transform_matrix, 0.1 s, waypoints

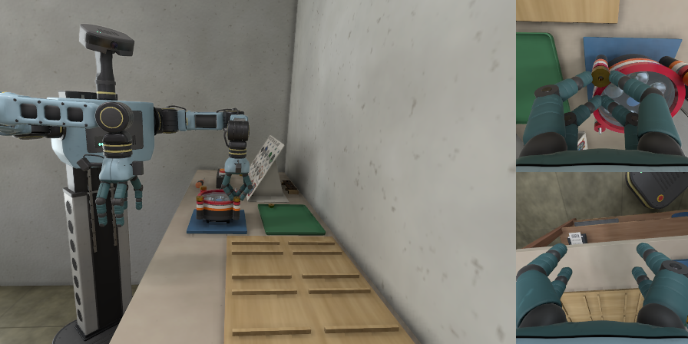R 500 -164 162, 2 1 -100, -66 75 -1, 87, tips 19 -52 131, 19 52 131, -19 52 131, -19 -52 131. L 495 226 121, 0 1 -100, -69 -73 0, 17, tips 20 15 130, 19 -19 130, -19 -5 130, -19 4 130. Base. Camera 1146 -446 422, -62 75 -23, 76 65 5
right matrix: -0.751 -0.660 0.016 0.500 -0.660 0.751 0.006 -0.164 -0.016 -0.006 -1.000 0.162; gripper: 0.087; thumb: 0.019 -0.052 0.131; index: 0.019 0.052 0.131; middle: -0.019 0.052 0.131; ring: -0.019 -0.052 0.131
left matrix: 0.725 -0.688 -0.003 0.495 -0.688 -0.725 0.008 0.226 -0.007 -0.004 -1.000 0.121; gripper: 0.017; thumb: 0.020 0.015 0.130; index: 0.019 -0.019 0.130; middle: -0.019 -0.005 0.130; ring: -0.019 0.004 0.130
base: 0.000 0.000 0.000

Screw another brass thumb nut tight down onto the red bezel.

right matrix: -0.754 -0.656 0.005 0.501 -0.656 0.754 0.003 -0.163 -0.006 -0.001 -1.000 0.162; ring: -0.019 -0.052 0.132
left matrix: 0.463 -0.886 0.003 0.502 -0.886 -0.463 0.007 0.230 -0.005 -0.005 -1.000 0.121; gripper: 0.001; thumb: 0.018 -0.015 0.113; index: 0.021 0.025 0.098; middle: -0.019 0.034 0.093; ring: -0.019 -0.037 0.092
